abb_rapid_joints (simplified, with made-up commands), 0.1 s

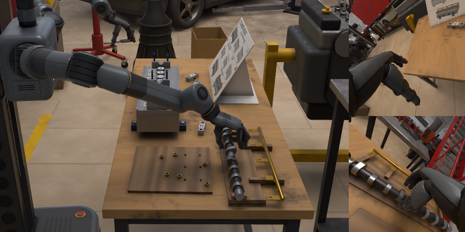R joints 87 71 -109 83 66 -28 60, 736 -373 69, 10 -1 -99, 99 -10 10, 47, tips 17 15 123, 26 78 125, 6 78 124, -13 40 67. L joints 64 141 -86 117 -86 38 -148, 379 539 144, -1 0 -100, -83 -56 0, 96, tips 17 13 122, 29 -106 123, 6 -107 125, -18 -107 121. Torso joints 586. Base. Camera 416 -1727 865, 9 89 -45, 100 -9 0
T_ROB_R: MoveAbsJ [86.9,70.7,-109.0,82.7,65.6,-28.0,60.2], v10, fine, tool0;
T_ROB_R: g_MoveTo 46.7;
T_ROB_R: Set_thumb [16.7,15.1,123.5];
T_ROB_R: Set_index [26.4,78.2,124.5];
T_ROB_R: Set_middle [5.6,78.4,124.4];
T_ROB_R: Set_ring [-13.1,39.9,66.7];
T_ROB_L: MoveAbsJ [64.3,141.4,-85.6,116.8,-86.4,38.4,-148.2], v10, fine, tool0;
T_ROB_L: g_MoveTo 96.0;
T_ROB_L: Set_thumb [16.9,12.7,121.9];
T_ROB_L: Set_index [29.1,-106.0,123.5];
T_ROB_L: Set_middle [5.6,-106.9,124.6];
T_ROB_L: Set_ring [-18.0,-107.0,121.0];
Set_torso [585.9];
Set_base [0.0,0.0,0.0];

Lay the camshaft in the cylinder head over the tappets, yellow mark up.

T_ROB_R: MoveAbsJ [84.7,69.2,-108.5,81.3,61.9,-27.1,63.7], v100, fine, tool0;
T_ROB_R: g_MoveTo 46.4;
T_ROB_R: Set_thumb [16.6,14.9,123.4];
T_ROB_R: Set_index [26.7,78.9,124.5];
T_ROB_R: Set_middle [5.6,78.5,124.4];
T_ROB_R: Set_ring [-13.3,40.0,66.0];
T_ROB_L: MoveAbsJ [64.3,141.3,-85.6,116.8,-86.5,38.5,-148.1], v10, fine, tool0;
Set_base [-0.1,0.0,0.0];
